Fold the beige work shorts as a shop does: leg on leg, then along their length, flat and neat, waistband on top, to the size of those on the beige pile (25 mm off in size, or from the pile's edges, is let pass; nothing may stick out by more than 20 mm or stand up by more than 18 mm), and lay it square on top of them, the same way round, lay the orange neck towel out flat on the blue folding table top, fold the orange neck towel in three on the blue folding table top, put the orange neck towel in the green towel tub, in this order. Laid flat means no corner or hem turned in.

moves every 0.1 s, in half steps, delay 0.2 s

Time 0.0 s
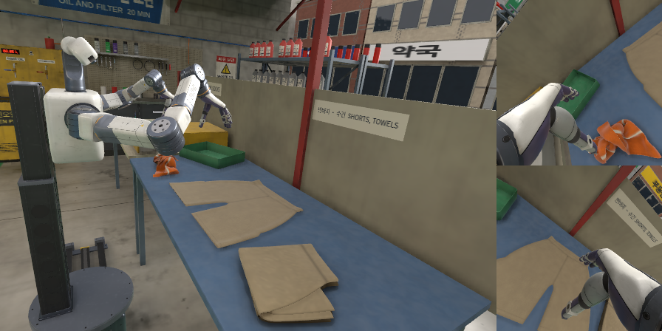C518 R466549554500600500587500549096t515488623i521606624m504606625r487607622l472604602e437547473 L397559654500600500413500451096t515512623i521394624m504394625r487393622l472396602e313545685

hold
B500500496
B500499486
B500497471
B500496457
B500495445
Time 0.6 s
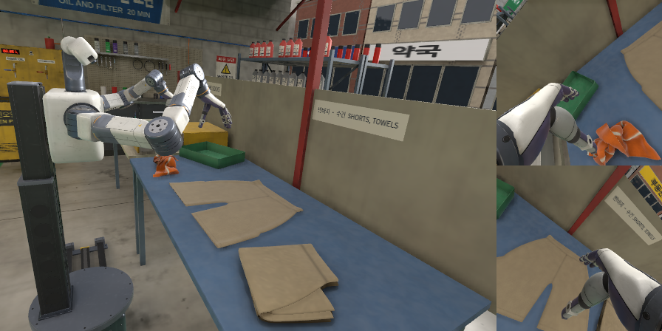C518 R466549550500600500588500547096t515488623i521606624m504606625r487607622l472604602e436547471 L400559652500600500412500453096t515512623i521394624m504394625r487393622l472396602e316545685

B501494436
B501493431
B501493428
B502493427
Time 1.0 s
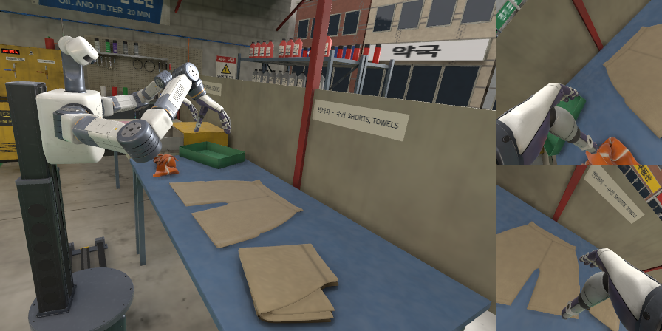C518 R466549522500600500595500531096t515488623i521606624m504606625r487607622l472604602e424547451 L419559633500600500405500469096t515512623i521394624m504394625r487393622l472396602e339545681

B502494429
B502494435
B502495444
B502496454
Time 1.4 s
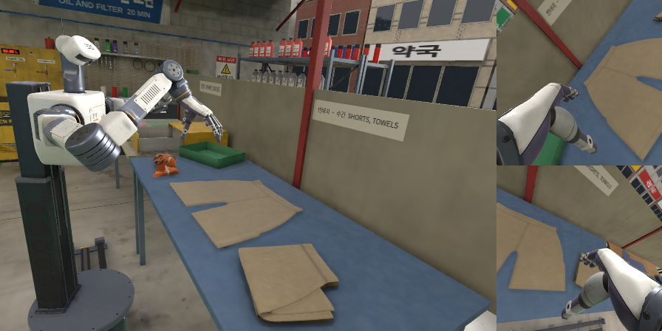C518 R460549487500600500599500510096t515488623i521606624m504606625r487607622l472604602e404547427 L438559606500600500400500490096t515512623i521394624m504394625r487393622l472396602e370545670

B501498467
B500499482
hold
hold
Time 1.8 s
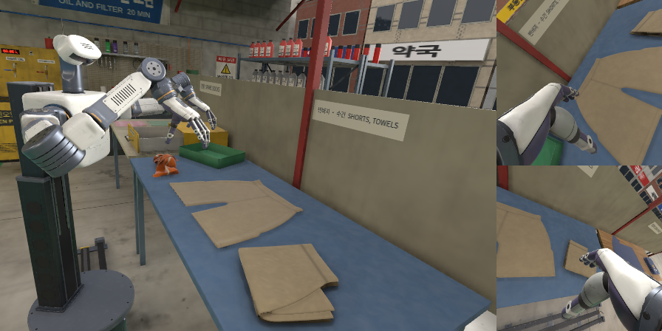C518 R454549468500600500600500498096t515488623i521606624m504606625r487607622l472604602e388547414 L446559589500600500400500502096t515512623i521394624m504394625r487393622l472396602e389545659

hold
hold
hold
hold
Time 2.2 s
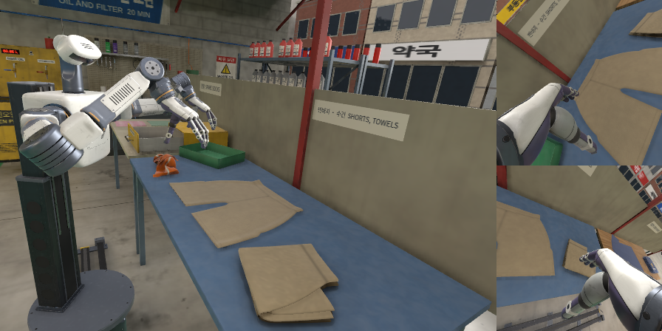C518 R453549469500600500600500497096t515488623i521606624m504606625r487607622l472604602e387547414 L446559589500600500400500503096t515512623i521394624m504394625r487393622l472396602e390545659

hold
hold
R497508515500498500500t500510501i500490501m500489500r500489500l500492504 L511504507500498500500t500490501i500510501m500511500r500511500l500508504
R493516529500496500500t500512501i500488501m500488500r500488500l500491505 L522506511500496500500t500489501i500512501m500512500r500512500l500509505
